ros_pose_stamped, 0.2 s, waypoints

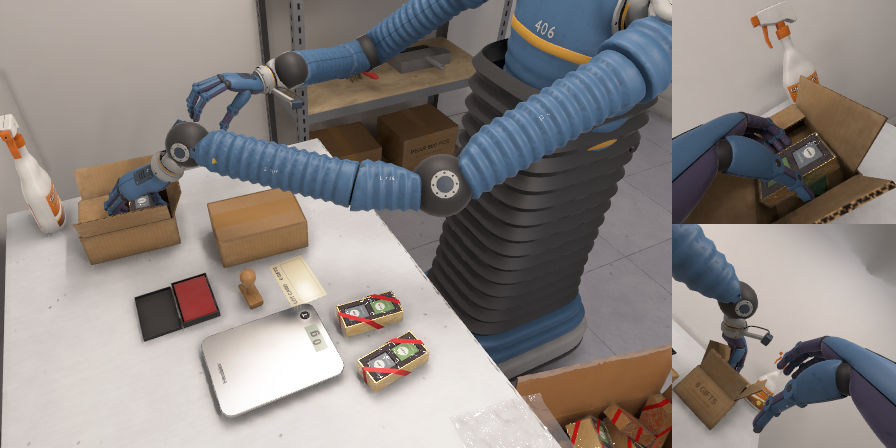R 807 -236 934, 75 15 -65, 64 12 76, 72, tips 15 -2 142, 23 85 142, 6 85 142, -11 86 137. L 995 -147 820, 7 -33 -94, -100 5 -9, 69, tips 15 1 143, 23 -83 142, 6 -83 142, -11 -84 138. Camera 975 822 1555, -31 -68 -67, -91 41 0
right_pose: {position: {x: 0.8072, y: -0.2360, z: 0.9343}, orientation: {x: 0.578, y: 0.700, z: 0.325, w: 0.266}}
right_gripper: {position: 0.0722}
right_thumb: {thumb_x: 0.0146, thumb_y: -0.0024, thumb_z: 0.1425}
right_index: {index_x: 0.0229, index_y: 0.0847, index_z: 0.1425}
right_middle: {middle_x: 0.0060, middle_y: 0.0850, middle_z: 0.1422}
right_ring: {ring_x: -0.0107, ring_y: 0.0856, ring_z: 0.1372}
left_pose: {position: {x: 0.9950, y: -0.1468, z: 0.8204}, orientation: {x: 0.675, y: -0.718, z: 0.146, w: 0.090}}
left_gripper: {position: 0.0690}
left_thumb: {thumb_x: 0.0149, thumb_y: 0.0008, thumb_z: 0.1426}
left_index: {index_x: 0.0232, index_y: -0.0832, index_z: 0.1424}
left_middle: {middle_x: 0.0060, middle_y: -0.0833, middle_z: 0.1421}
left_ring: {ring_x: -0.0107, ring_y: -0.0843, ring_z: 0.1377}

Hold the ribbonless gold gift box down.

right_pose: {position: {x: 0.8071, y: -0.2361, z: 0.9344}, orientation: {x: 0.578, y: 0.699, z: 0.325, w: 0.266}}
right_gripper: {position: 0.0721}
right_thumb: {thumb_x: 0.0146, thumb_y: -0.0019, thumb_z: 0.1425}
right_index: {index_x: 0.0228, index_y: 0.0848, index_z: 0.1425}
right_middle: {middle_x: 0.0062, middle_y: 0.0846, middle_z: 0.1422}
right_ring: {ring_x: -0.0107, ring_y: 0.0855, ring_z: 0.1371}
left_pose: {position: {x: 0.9947, y: -0.1470, z: 0.8223}, orientation: {x: 0.673, y: -0.718, z: 0.153, w: 0.087}}
left_gripper: {position: 0.0692}
left_thumb: {thumb_x: 0.0150, thumb_y: 0.0014, thumb_z: 0.1423}
left_index: {index_x: 0.0232, index_y: -0.0831, index_z: 0.1424}
left_middle: {middle_x: 0.0059, middle_y: -0.0834, middle_z: 0.1422}
left_ring: {ring_x: -0.0107, ring_y: -0.0846, ring_z: 0.1377}
